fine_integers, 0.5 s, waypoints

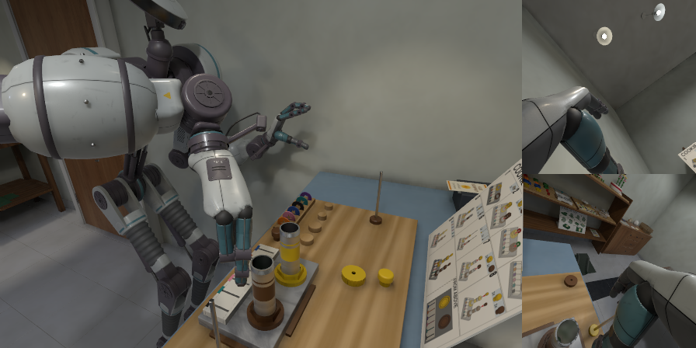R 638 -382 234, 2 -3 -100, 66 -75 3, 57, tips 21 2 153, 21 106 155, 8 54 93. L 477 313 249, 100 -1 -2, -2 9 -100, 119, tips 21 14 152, 30 -130 154, 6 -130 154. Base. Camera 876 -690 543, -47 79 -40, 87 49 -5
63763,-38167,23409,29054,11004,103,5735,2126,229,15318,2124,10562,15473,816,5447,9299,47685,31299,24870,-11520,12684,-11439,11900,2138,1360,15191,2994,-12967,15357,577,-13019,15446,0,0,0

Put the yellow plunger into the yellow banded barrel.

62944,-44063,23562,26895,15227,433,2964,2128,2141,15329,2245,8436,15476,815,5445,9286,47704,31303,24893,-11526,12669,-11430,11900,2137,1350,15194,2994,-12957,15361,577,-13008,15449,6,5,-1
